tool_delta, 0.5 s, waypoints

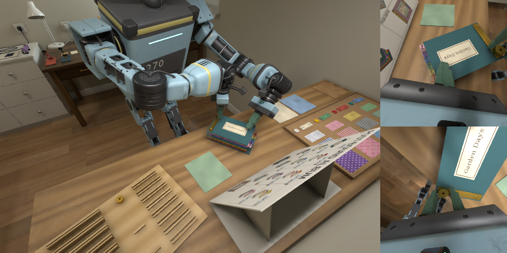R 118 527 638, -1 100 -1, -6 -1 -100, 31. L 236 534 556, -55 72 -43, -46 17 87, 0. Base. Camera 600, -2 69 73, 100 3 0

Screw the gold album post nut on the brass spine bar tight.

R500500500500500471471 L497501503499500500500
